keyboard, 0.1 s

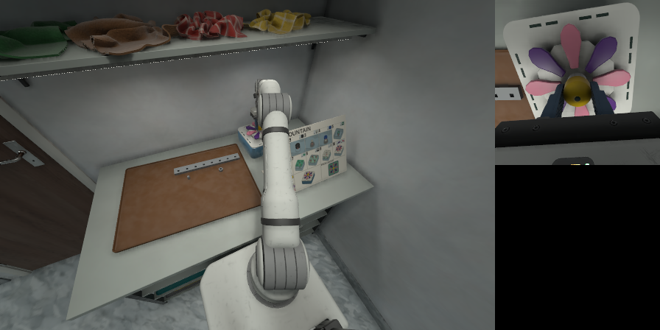R 75 571 824, 0 100 1, 91 -1 41, 38. Base. Camera 706, 0 74 68, 100 0 0

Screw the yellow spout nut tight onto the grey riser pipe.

> x38
